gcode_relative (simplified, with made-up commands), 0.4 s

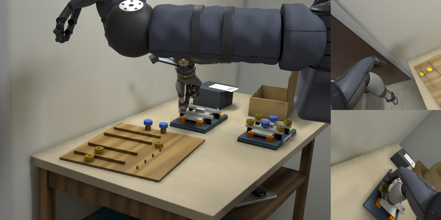R 530 -579 59, 0 0 -100, 6 -100 0, 16, tips 10 30 124, 24 59 126, 6 62 125, -10 42 56, -22 41 51. L 611 -4 357, 0 0 -100, -100 0 0, 96, tips 15 12 123, 21 -106 124, 4 -106 125, -13 -107 122, -28 -104 102. Base. Camera 73 1142 578, 27 -92 -29, -95 -30 6

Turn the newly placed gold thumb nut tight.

T1 G91 G1 X0.0 Y0.0 Z0.0 A0.0 B-0.2 C-4.0 S0.5
T1 M100 (thumb) 1.9 2.9 -2.0
T1 M100 (middle) -0.3 -2.3 -1.6
T1 M100 (ring) 0.8 1.2 -0.3
